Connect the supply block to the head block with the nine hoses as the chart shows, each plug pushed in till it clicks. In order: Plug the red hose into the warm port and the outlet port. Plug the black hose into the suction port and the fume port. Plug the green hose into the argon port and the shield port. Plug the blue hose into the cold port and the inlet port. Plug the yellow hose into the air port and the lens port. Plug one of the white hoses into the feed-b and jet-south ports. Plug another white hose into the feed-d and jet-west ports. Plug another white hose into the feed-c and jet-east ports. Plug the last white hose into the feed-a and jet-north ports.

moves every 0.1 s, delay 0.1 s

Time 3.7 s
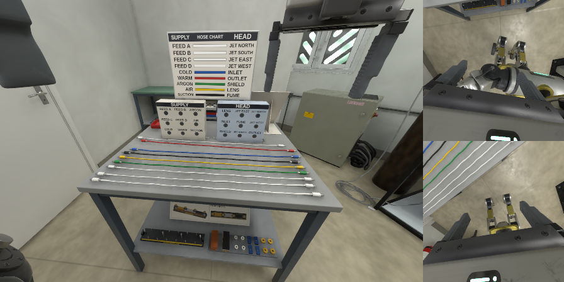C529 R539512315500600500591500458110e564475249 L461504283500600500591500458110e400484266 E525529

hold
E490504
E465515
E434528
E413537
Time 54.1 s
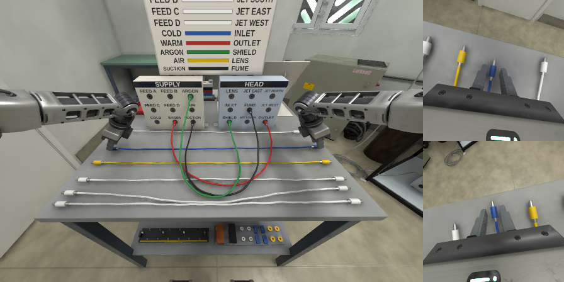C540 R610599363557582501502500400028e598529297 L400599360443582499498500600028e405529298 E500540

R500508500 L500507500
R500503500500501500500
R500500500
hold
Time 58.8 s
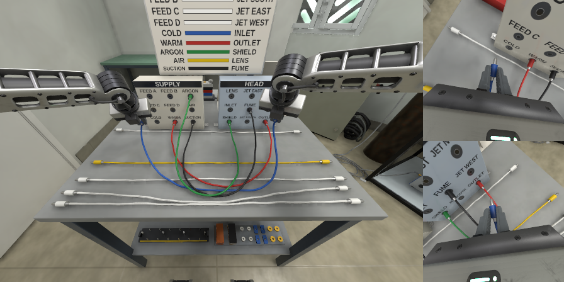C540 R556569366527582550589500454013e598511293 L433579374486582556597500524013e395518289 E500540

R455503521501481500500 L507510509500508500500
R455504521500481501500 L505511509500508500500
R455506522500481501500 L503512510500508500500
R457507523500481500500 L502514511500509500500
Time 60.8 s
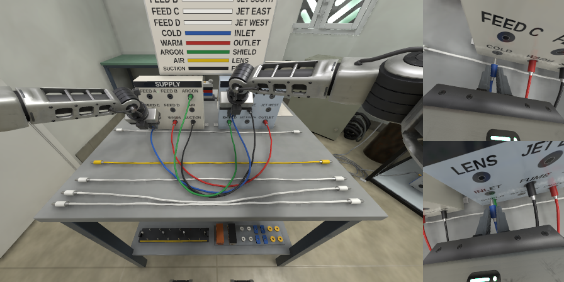C540 R522577387500582557600500501013e574520307 L436592387499582557600500501013e401527296 E500540

R500500506 L501500506
R499500508 L500500508
R499500509 L499499509
R500500511 L500499511
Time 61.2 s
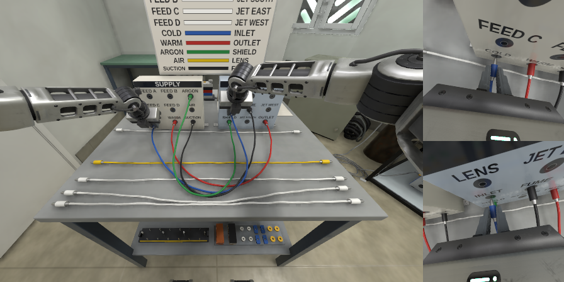C540 R521577390500582557600500501013e573521308 L436592389499582557600500501013e402528297 E500540

R500500513 L501500513e511500507
R500500515501500500500 L499499516502500500500
R500500517502500500500 L499500517
R500500513 L499500514
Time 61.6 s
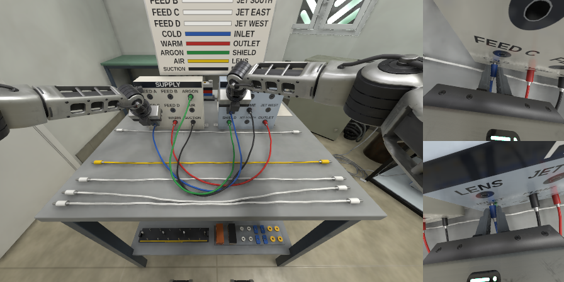C539 R521577394500583556600500500013e568523310 L436593393500583556600500501013e406528300 E500540

R500500512
L499499509503500500500
hold
R500500508 L499499508
R500500503501500500500 L499499503501500500500
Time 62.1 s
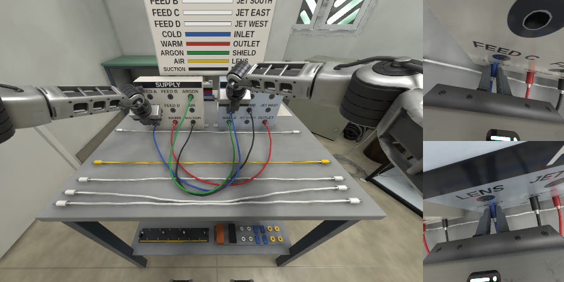C539 R521577395500582557600499501013e567524310 L436593395500583556600500500013e407529301 E500540

R500500498500500500500 L499500498500500500500
R500500497 L500500497
hold
hold
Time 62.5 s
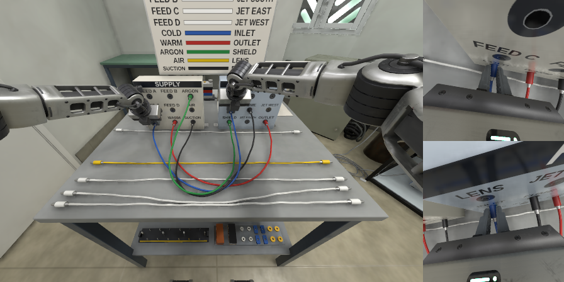C540 R521577394500582557600499501013e569523308 L436592393500582557600500500013e406528299 E500540

R500500498499500500511 L499500498499500500512
hold
R500499499500500500500 L500499499
hold
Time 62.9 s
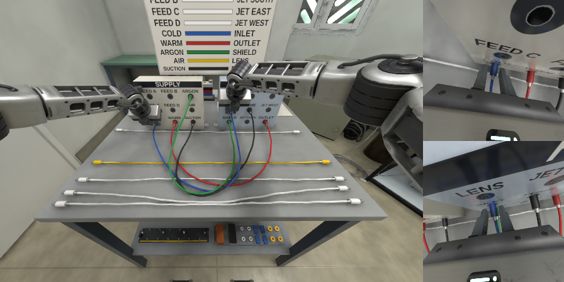C540 R521577394500583556600500501024e569523309 L436592393500583556600500500025e406528299 E500540

hold
hold
R502494491 L499494491
R505488482500501500500 L499488483500499500500
R512485476500506500500 L497484477501493500500
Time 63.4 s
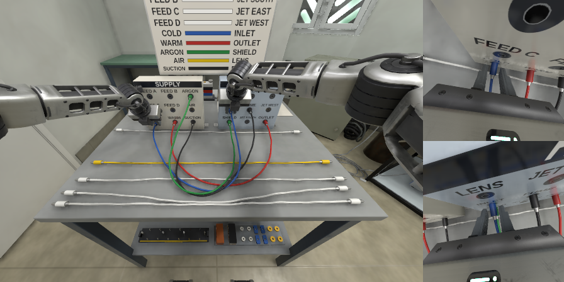C540 R522576392500583556600499501024e570522308 L436592391500583556600500500025e405527298 E500540

R517488475500511500500 L496485475500486500500
R524490476500515500500e518482490 L494487475500483500500
R529492475500517500504 L493488475500482500503
R532494476499518500500 L492491476500483500500
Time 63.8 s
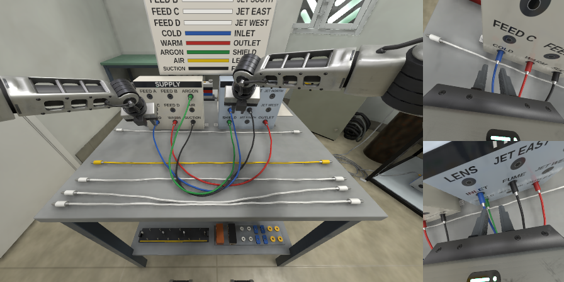C540 R529570382508582557599500487024e579515304 L435585381490582556599500517025e400522294 E500540

R534497478499518500500 L492492478500484500500
R537498480500518500500 L491494479500485500500
R538499480500518500500 L491495480500485500500
R538500481500518500500 L491496481499486500500
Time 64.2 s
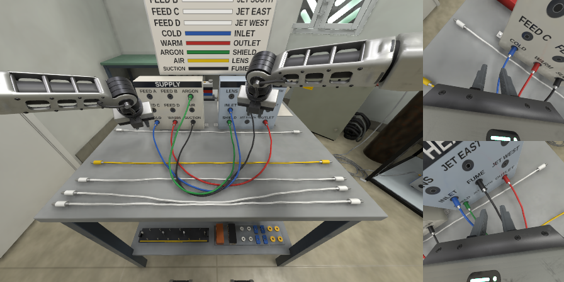C540 R543569372522582553592500461028e587511300 L431582372477582552592500540028e397518291 E500540

R537502482499518500500 L491497482499486500500
R537503482499519499500 L489497482500486500500
R538503482500519499500 L488498482500486500500e498494496
R538504482500518500500 L487499482500486500500
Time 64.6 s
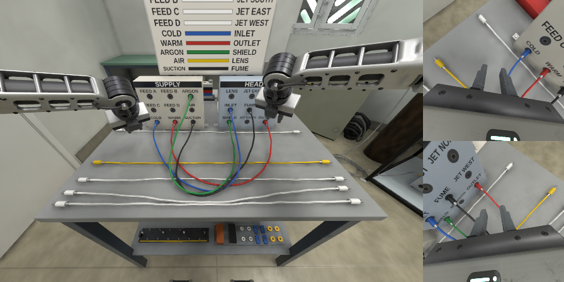C540 R559569364535582544578500438028e595511295 L427580363467582546581500558028e395517289 E500540

R538505482500518500500 L486499482500485500500
R537507482500518500500 L483501482499484500500
R536508483500518500500e514502489 L481501482499484500500
R535511483500518500500 L480503483500483501500
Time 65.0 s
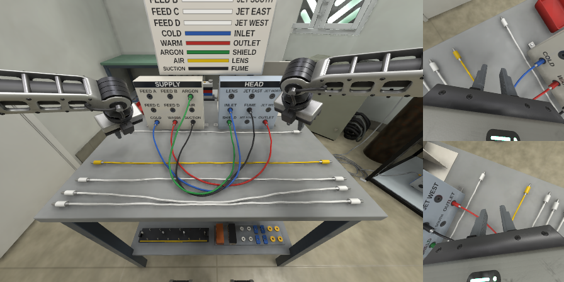C540 R575571357546582534559500419028e602512290 L421580356458582538566500575028e393516287 E500540

R533512484500517499500 L478504484500482501500
R531515485499516499500 L476506485500482500500
R528516487500515500500 L476507486500482500500
R525517487500514500500 L476509487500482500500
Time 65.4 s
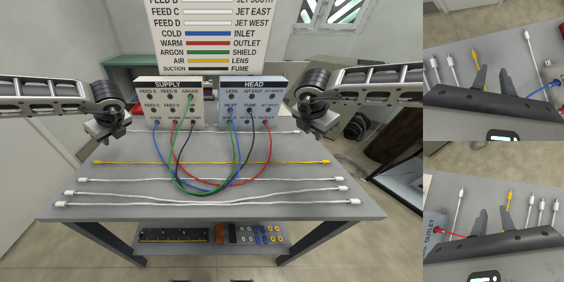C540 R590577350553582521537500407028e608514286 L411581349449582526545500589028e391517284 E500540

R524519488500514500500 L477511489500482500500
R522521490500514500500 L478514490500482501500
R521523492500514500500 L480517491500482501500
R516522494500512500500 L485518493500484500500
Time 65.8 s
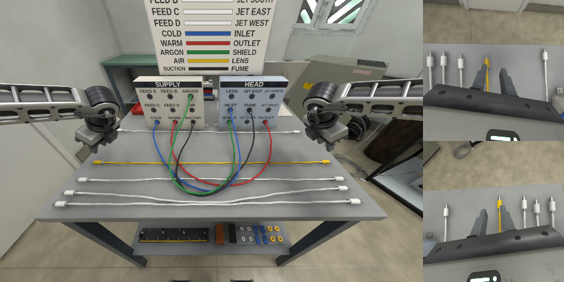C540 R600585345556582510516500401028e611519284 L401586344444582512520500598028e389520283 E500540

R511520496500510500500 L489517496500487500500
R507516497500506500500 L493515498500492500500
R504513499500503500500 L496512499500496500500
R502507500 L498507499
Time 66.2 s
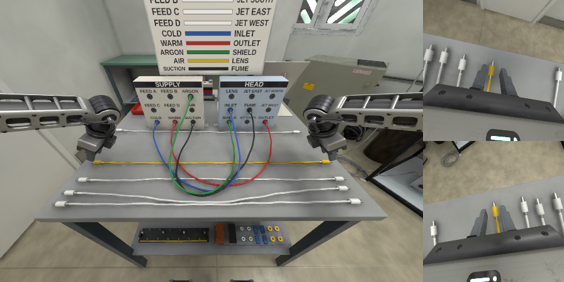C540 R606593343557582501502500400028e611523285 L396593342443582500500500600028e390524285 E500540

hold
R500500500
hold
R500501500 L500501500
R499507500 L500507500
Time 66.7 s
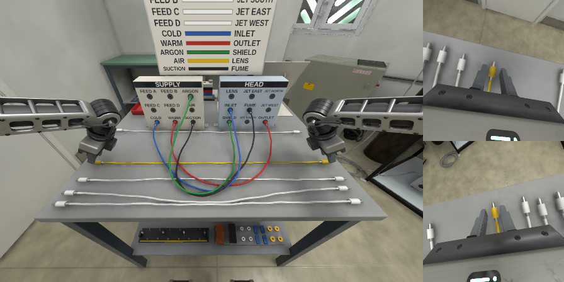C540 R606595343557582501501500400028e611524286 L396595341443582500499500600028e390524285 E500540

R499514500 L500514500
R500516500500501499500 L500515501
R500513500 L500513501
R500507500500500500500 L500508500
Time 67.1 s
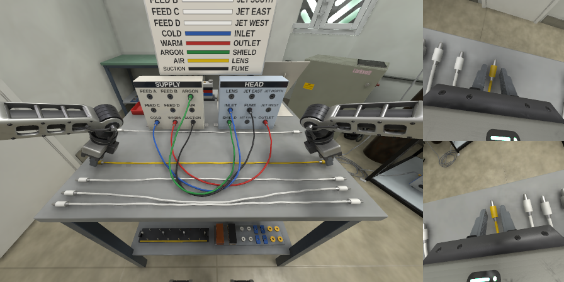C540 R606600343557582500500500400028e610526287 L396600341443582500499500600028e391526286 E500540

hold
hold
R500500500500500500472 L500500500500500500472
hold
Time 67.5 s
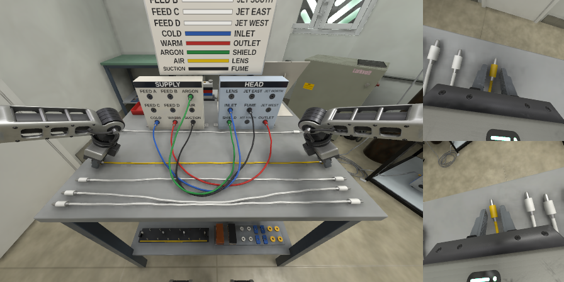C540 R606602343558582500500500400028e610527287 L396602342443582500500500600028e391527287 E500540

hold
hold
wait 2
R500489498e501493498 L500489498
R500478493e505487492 L500477493
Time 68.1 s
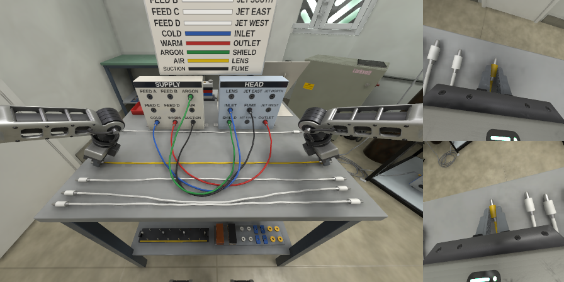C540 R606602343558582500500500400013e610527287 L396602342443582500500500600013e391527287 E500540

R500471478 L501470478e487486482
R500472463 L501471463e481488473
R501479452 L500479452e477492465
R501489447 L499489447
